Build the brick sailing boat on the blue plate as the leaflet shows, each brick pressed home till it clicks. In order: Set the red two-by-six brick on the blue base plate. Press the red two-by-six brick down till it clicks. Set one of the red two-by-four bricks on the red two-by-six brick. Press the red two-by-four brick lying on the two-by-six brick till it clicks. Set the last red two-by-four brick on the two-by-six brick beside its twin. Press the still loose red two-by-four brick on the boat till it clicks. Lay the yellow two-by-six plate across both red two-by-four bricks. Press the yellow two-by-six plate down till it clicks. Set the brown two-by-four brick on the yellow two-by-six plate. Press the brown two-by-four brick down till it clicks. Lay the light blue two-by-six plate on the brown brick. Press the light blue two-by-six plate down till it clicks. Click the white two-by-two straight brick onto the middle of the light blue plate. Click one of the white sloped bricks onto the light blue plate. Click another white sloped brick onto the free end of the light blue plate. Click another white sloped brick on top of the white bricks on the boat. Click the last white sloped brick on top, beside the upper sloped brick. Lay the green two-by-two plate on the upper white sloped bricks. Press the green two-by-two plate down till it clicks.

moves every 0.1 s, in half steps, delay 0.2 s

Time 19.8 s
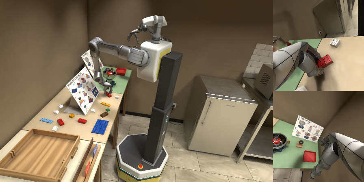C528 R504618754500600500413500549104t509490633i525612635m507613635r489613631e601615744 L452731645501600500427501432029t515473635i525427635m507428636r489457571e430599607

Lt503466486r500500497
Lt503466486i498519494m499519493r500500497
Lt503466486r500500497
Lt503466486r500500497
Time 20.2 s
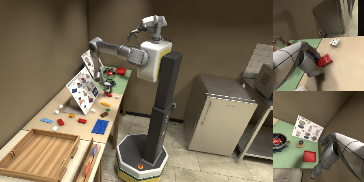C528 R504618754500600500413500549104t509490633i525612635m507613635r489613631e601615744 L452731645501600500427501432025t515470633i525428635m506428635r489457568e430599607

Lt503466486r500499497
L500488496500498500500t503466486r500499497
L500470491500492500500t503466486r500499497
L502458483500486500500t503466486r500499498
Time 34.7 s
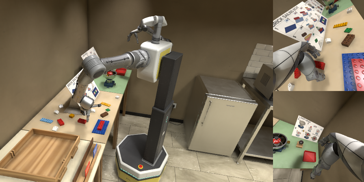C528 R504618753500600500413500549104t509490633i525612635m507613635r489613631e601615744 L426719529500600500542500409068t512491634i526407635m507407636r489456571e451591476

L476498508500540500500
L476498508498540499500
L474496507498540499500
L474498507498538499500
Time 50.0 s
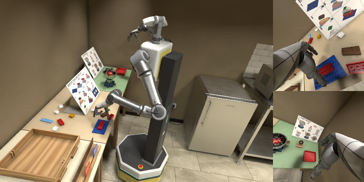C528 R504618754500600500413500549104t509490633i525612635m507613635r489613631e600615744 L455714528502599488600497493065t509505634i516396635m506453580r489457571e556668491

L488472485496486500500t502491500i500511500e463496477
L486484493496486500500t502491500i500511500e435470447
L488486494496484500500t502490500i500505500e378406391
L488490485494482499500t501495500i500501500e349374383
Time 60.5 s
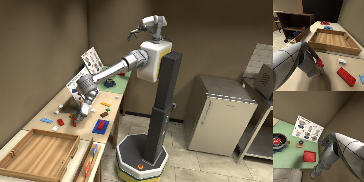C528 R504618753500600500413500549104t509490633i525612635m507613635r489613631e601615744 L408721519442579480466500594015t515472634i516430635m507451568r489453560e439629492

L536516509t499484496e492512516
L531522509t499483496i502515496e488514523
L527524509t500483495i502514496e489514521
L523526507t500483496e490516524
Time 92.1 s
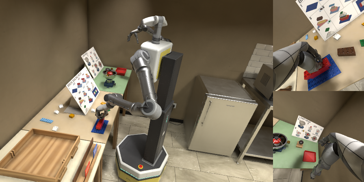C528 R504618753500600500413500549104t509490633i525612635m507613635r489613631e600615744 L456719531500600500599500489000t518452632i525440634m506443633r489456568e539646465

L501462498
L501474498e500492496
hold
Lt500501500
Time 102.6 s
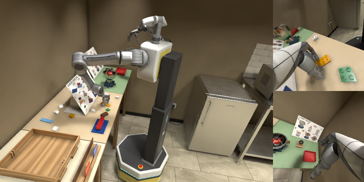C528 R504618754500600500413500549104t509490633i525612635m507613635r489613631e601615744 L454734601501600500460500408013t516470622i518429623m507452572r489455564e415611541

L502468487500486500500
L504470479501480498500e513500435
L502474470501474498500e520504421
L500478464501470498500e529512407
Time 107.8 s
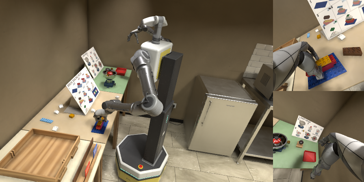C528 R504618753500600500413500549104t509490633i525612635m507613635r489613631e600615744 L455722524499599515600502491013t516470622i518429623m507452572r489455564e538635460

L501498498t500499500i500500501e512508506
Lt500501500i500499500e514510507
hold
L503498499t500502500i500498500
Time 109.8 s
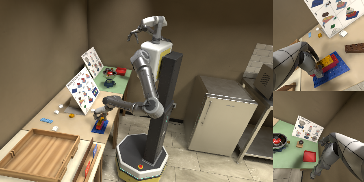C528 R504618753500600500413500549104t509490633i525612635m507613635r489613631e600615744 L455720523500600500600500491006t517465622i518433624m507453580r489456571e541641464

Lt500496501i500504501
Lt500497501
L500500500t501491497i502509496m500500499r500500498
L502506501t500499500i500502500m500500501r500501500
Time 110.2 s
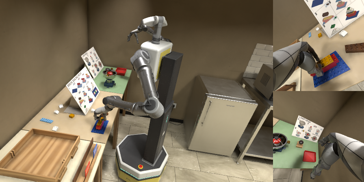C528 R504618753500600500413500549104t509490633i525612635m507613635r489613631e600615744 L455720522500600500600500491001t518462622i518436624m506453580r489456572e541641463

L503512499t500501500m500500501
L501518498t499503502r500500501
L502526496499500497500
L504536497499500497500
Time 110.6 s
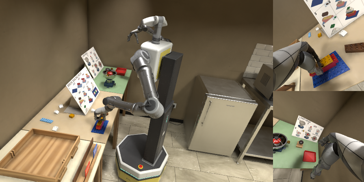C528 R504618754500600500413500549104t509490633i525612635m507613635r489613631e600615744 L454721523499600500600501491000t518460621i519441622m507454580r489457572e541642464

L502544496t500500501i500500501m500499500
L502540496t500496500i501504500m500500497r500500497
Lt500490499i501509498
Lt501483496i502514494m500500496r500500497
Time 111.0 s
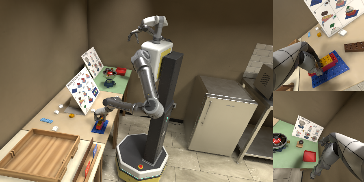C528 R505618754500600500413500549104t509490633i525612635m507613635r489613631e600615744 L455723523500600501600500491000t518459618i520443619m507453579r489456571e540642464

L499530497t502480495i503514493m500500497r500500497
L499516497t501481495m500500497r500500497
L497500496t501482496m500500497r500500497
L497492496t501484496i502511494m500500497r500500497
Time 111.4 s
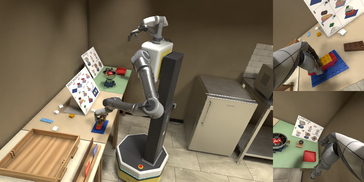C528 R505618753500600500413500549104t509490633i525612635m507613635r489613631e600615744 L455723523500600501600500491000t519457618i521446619m507453575r489456567e540642464

L498488499t501488497i502509495m500500497r500499497
L501482498t500492498i501506497m500500497r500499497
L503478499t499506503i499493503m500499505r500501506
L503470499r500501509
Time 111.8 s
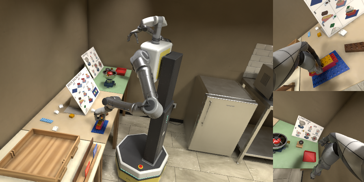C528 R503618753500600500413500549104t509490633i525612635m507613635r489613631e600615744 L454721523501600500600499491000t519455620i520445621m507453571r489456563e540642463

L501476498i499495502m500500507r500500507
Lm500499504r500499503
Lm500500502r500500501
L501500498t500501500i500499500m500500502
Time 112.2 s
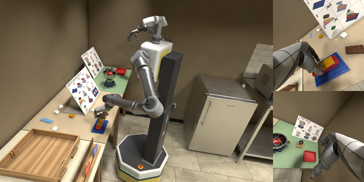C528 R504618753500600500413500549104t509490633i525612635m507613635r489613631e600615744 L455716522500600500600500491000t518460622i519438624m507453578r489456571e540638462

L501492498t499504500i499496500
L501484498t499507500i499493500
L503478499t499510500i499490500
L501474498t498511500i499489500
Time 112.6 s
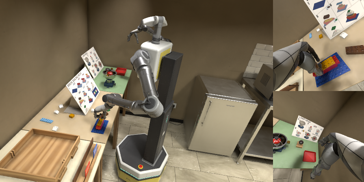C528 R504618753500600500413500549104t509490633i525612635m507613635r489613631e600615744 L455715522500600500600500491004t517464622i518435624m507453580r489457572e539637461

L501480498t498512500i498489500
Lt498512500i498489500
L501498498t498511504i499489504
Lt498511507i500489507
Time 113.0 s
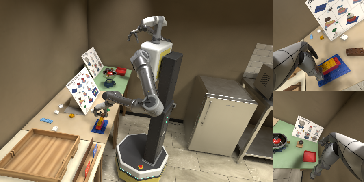C528 R504618753500600500413500549104t509490633i525612635m507613635r489613631e600615744 L455711522501600500600499491025t515478622i517421624m507453580r489457572e539635460

Lt497515510i500489510
Lt498510508i500490508
Lt498510504i500492504
L498500499t498508501i500490501
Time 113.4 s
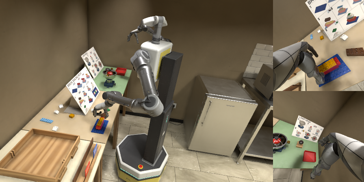C528 R504618753500600500413500549104t509490633i525612635m507613635r489613631e600615744 L455711522500600500600500491048t511494633i516405634m507453580r489457572e539635460

Lt498510500i500489500
Lt498509500i500490500
Lt499509499i501492499
Li500496499
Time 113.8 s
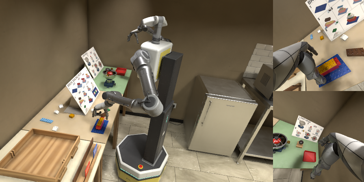C528 R504618753500600500413500549104t509490633i525612635m507613635r489613631e600615744 L454711522500600500600500491066t510505634i516391635m507453580r489457572e539635460

hold
Li500499500
Li502500500m499500509
Li506500500m498490532
Li507499500m499460550
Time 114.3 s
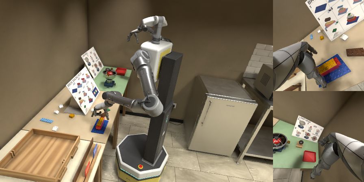C528 R504618753500600500413500549104t509490633i525612635m507613635r489613631e600615744 L454711522500600500600500491073t509510633i516388634m507453580r489457572e539635460

Li507497500m500444543
Lm502451522
Lm502469505
Lm501485501
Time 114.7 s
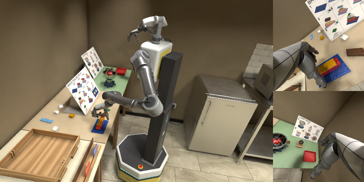C528 R504618753500600500413500549104t509490633i525612635m507613635r489613631e600615744 L454711522500600500600500491094t509510633i524390636m506409634r489457572e539635460

hold
hold
L503500508500506500500t501495501i500505501m500505500
L505502521500514500500t501491501i500509501m500509500
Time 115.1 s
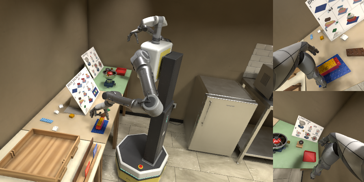C528 R504618753500600500413500549104t509490633i525612635m507613635r489613631e600615744 L454711522500600500600500491104t509510633i525388635m507388636r489457572e539635460

L503506538500522500500t502489500i500511500m500511499
L503510551500526500500t502489500i500510500m500510500
R501498498 L502514566502532501500t502490500i500509500m500510500
L503514578502536501500t500495500i500502500m500503500r500500499
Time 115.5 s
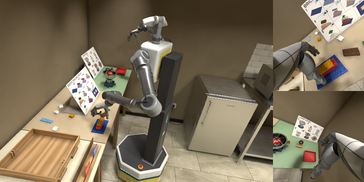C528 R504618753500600500413500549104t509490633i525612635m507613635r489613631e600615744 L455712528500600500598500480085t510500634i525399636m507398635r489457572e533636459

L503514582500538500500t501484500i500508500m500509499r500500497e429532507
L504514581501538498500t500499500i500500499m500502500r499500500e427534510
L503514573503534499500t500497500i500501500m500502500r500500501e429528511
L502512562503530499500t499505500i500499500e436520512
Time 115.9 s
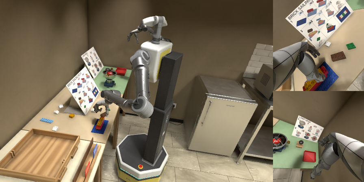C528 R504618753500600500413500549104t509490633i525612635m507613635r489613631e600615744 L455715542500600499591500459070t512491634i525405636m507404635r489457571e523641460

L504508545503526499500
L503506529501520498500
L503504513
hold
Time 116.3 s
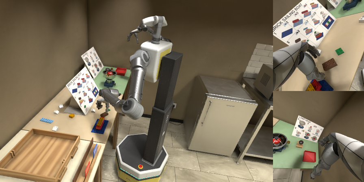C528 R504618754500600500413500549104t509490633i525612635m507613635r489613631e600615744 L455717555500600500580500440067t512490634i525406636m507407635r489457571e510646462

L503500499502500501500
hold
hold
L508518506500502500500t500499500i500501500m500502500
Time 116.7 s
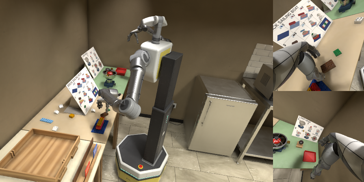C528 R504618753500600500413500549104t509490633i525612635m507613635r489613631e600615744 L455718557500600500577500436068t512491634i525407636m507406635r489457571e508646463

L513536513t501496500i500505500m500505500
L511546510t501492500i500508500m500508500
L505546503t502490500i500510500m500510500
L503540499t502490500i500511500m500511500
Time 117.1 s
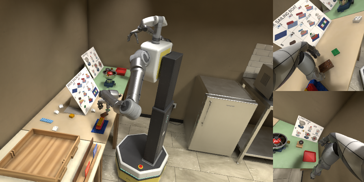C528 R504618753500600500413500549104t509490633i525612635m507613635r489613631e600615744 L457722559500600500577500436065t512490634i525408636m507408635r489457571e508649464

L501530498t502490500i500511500m500511500
L501516498t502491500i500511500m500511500
Lt502490500i500511500m500511500
L501500498t501491500i500506500m500505500
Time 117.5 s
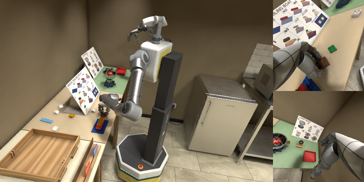C528 R504618753500600500413500549104t509490633i525612635m507613635r489613631e600615744 L457731559500600500577500436037t514476634i525423636m507423635r489457571e510653467

Lt500500499i500502500m500501500
Lt501486496i499507498m499506497r500500498
Lt503473490i498514495m499513494r500500497
Lt504463485i497519493m499518492r500500497
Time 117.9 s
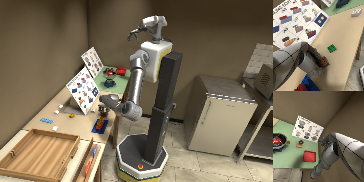C528 R504618754500600500413500549104t509490633i525612635m507613635r489613631e600615744 L457731559500600500577500436029t515473634i526428636m507428636r489457571e510653467

Lt504464486r500500497
Lt504464486i498520493m499518492r500500497
Lt504465486r500500497
Lt504464485r500500497
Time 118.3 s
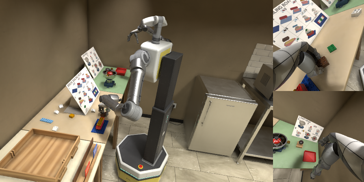C528 R504618753500600500413500549104t509490633i525612635m507613635r489613631e600615744 L457731559500600500577500436025t515471634i525429636m507429635r489457568e510653467

Lt504464486r500499497
L501496498t503465486i497519493r500499497
L501480498t503465487m500518493r500499497
L500462496500498500500t503466487m500517493r500499498
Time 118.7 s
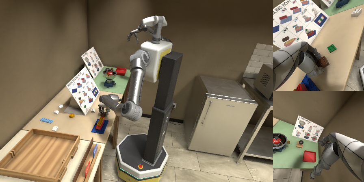C528 R504618753500600500413500549104t509490633i525612635m507613635r489613631e600615744 L457731559500600500577500436025t515471634i526429635m506429635r489456564e510653467

L500444487500492500500t503466487e511480488
L499436475500486500500t503466487i497518494r500498499
L498428459500480500500t503467487
L498426443500474500500t503467487m498516493
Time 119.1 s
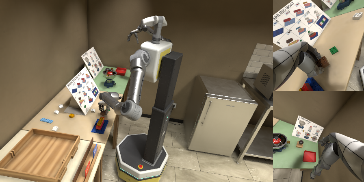C528 R504618753500600500413500549104t509490633i525612635m507613635r489613631e600615744 L457723557500600500579500439025t515471634i526430635m508429635r489455561e512649464

L497430427500468500500t503467487
L494438419500466500500t503467487e557434471
L492454413500466500500t503467487e564442481
L493474411500464500500t503467487m500517493
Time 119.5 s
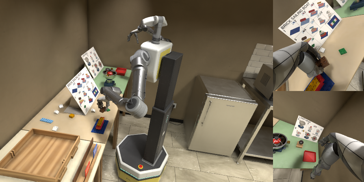C528 R504618753500600500413500549104t509490633i525612635m507613635r489613631e600615744 L456708545500600501589500455025t515471634i525429635m506429635r489453560e521635458

L495496417500464500500t503466487
L495516426500468500500t503466487
L497538449498476499500t503467487
L498552472497484501500t503467487
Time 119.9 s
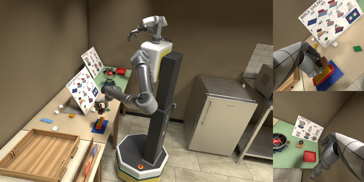C528 R504618753500600500413500549104t509490633i525612635m507613635r489613631e600615744 L455703530501600501597500475025t515471634i525429635m507429635r489453560e531629456

L501550489499492502500t503467487i498518494m498516493
L500540496t503467487
L501522498t503467488
Lt502467487
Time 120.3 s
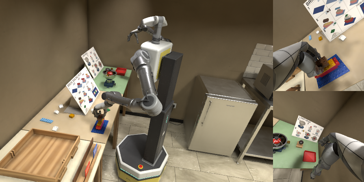C528 R504618753500600500413500549104t509490633i525612635m507613635r489613631e600615744 L454712523501600501599499488025t515471634i525429635m507429635r489453560e537634459

Lt502467487
Lt502467487
Lt502467487
L502504501498500499500t502467487
L502508501499502497500t502467487
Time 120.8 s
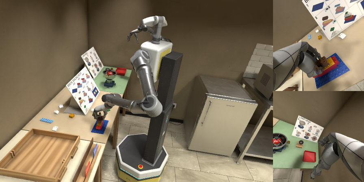C528 R504618753500600500413500549104t509490633i525612635m507613635r489613631e600615744 L454715523500600501599500488025t515471634i526429635m506429635r489453560e538636460

L500508500t502467487
L501506498t502467487
L501506498t502467487
L501504498t502467487
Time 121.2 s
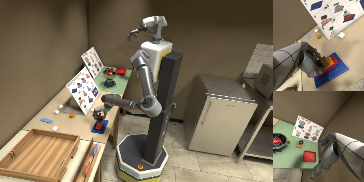C528 R504618753500600500413500549104t509490633i525612635m507613635r489613631e600615744 L454717523502600500599498487025t515471634i526429635m506429635r489453560e536637460

L501502498t502467487
Lt502467487
Lt502467487
Lt502467487
Lt501474491i498514495m500513495
Lt500491498i499505499m500504499
L501498498t500501500i500499500m500499500
hold
Li500499500m500499500
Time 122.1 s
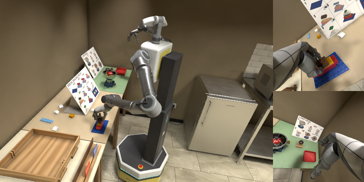C528 R504618753500600500413500549104t509490633i525612635m507613635r489613631e600615744 L454718523502600500599498487027t515472634i526429636m506429635r489453560e536637460

L500498500t500500499i500499500m500499500
L502492501t500502500i500497500m500497500
L503478499499500502500t499506500i500493500m500493500r500501503
L504466497r500501506
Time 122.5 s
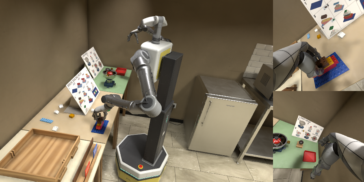C528 R504618753500600500413500549104t509490633i525612635m507613635r489613631e600615744 L454717523502600500599498487031t515474634i526427636m506427635r489453560e536637460

L504474497499500502500t500503500i500496500m500496500r500501506
Lr500501506
Lt500499500r500502505
hold
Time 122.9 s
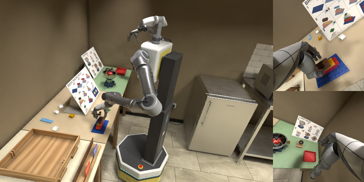C528 R504618753500600500413500549104t509490633i525612635m507613635r489613631e600615744 L455712523501600500599499487042t514479634i526421636m506421635r489454566e537634459

Lt500499501i500503500m501502500r500501502
L501500498501500503500t501495500i500506500m501505500e509506505
Lt501492500i500509500m500508500r500500501e513506505
Lt502490500i500511500m500510500
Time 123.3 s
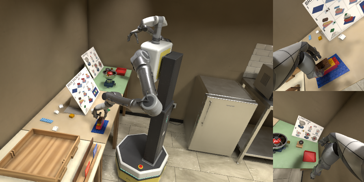C528 R504618753500600500413500549104t509490633i525612635m507613635r489613631e600615744 L455712523501600500599499487041t514478634i526421636m506421635r489456571e537634459

Lt502489500i500511500m500511500
Lt502490500i500506500m500507500
Lt500497500i500505500m500505500
Lt500497500m500504500
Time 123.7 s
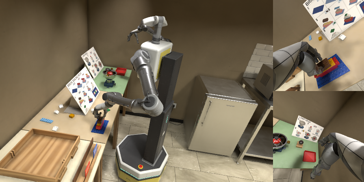C528 R504618753500600500413500549104t509490633i525612635m507613635r489613631e600615744 L455712523499600500599501487016t516466634i526435636m507433636r489456571e539635460

Lt500498499i499504499m500502499
Lt501488496i499507497m499506497r500500497
Lt500499500i500500499m500501500r499500500
L501506498t500498500i500501500m500502500r500500499
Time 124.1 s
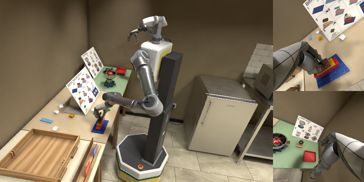C528 R504618753500600500413500549104t509490633i525612635m507613635r489613631e600615744 L455712523499600500599501487008t516462634i526438636m507438635r489456571e539635460

L501512498t500493498i499503499m500504499r500500498
L501518498t501485494i498508497m499508496
L503528499t500492497i499504499m500503499r500500497
L499536497t500498500i500499501m500498501r500500497
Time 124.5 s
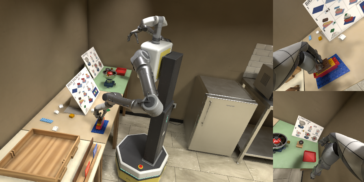C528 R504618754500600500413500549104t509490633i525612635m507613635r489613631e600615744 L455713523499600500599501487000t517458633i525442634m507442634r489456569e539635460

L499536497t498509504i501495502m501493504r500500504
L499538497t498510504m501491504
Li502493502m501489506
Lt498509503i502492502m501487507r500500501
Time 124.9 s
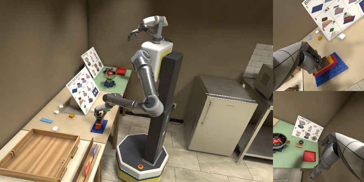C528 R505618754500600500413500549104t509490633i525612635m507613635r489613631e600615744 L455715524499600500599501487000t518455632i524444633m506446631r489457569e538637461

Lt498510504i502491503m501486508
Lt498512504m501484509
L500534496t498513504i502490504m501483509
R493500496 L495502497500500500500t497515504i502489504m502482510
Lt497516504i503488504m502480510
R495498497 L494508499t500503500i502491502m502481508
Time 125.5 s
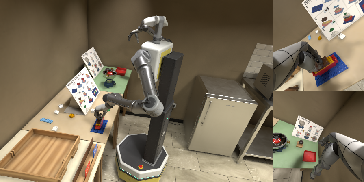C528 R505618754500600500413500549104t509490633i525612635m507613635r489613631e600615744 L455715524499600500599501487000t518454633i525443634m506445631r489457571e538636461

Lt501494498i501497500
Lt501492498i500498500m501483506
L499510497501500498500i500499500m501483507
L500508496502500496500i500501500
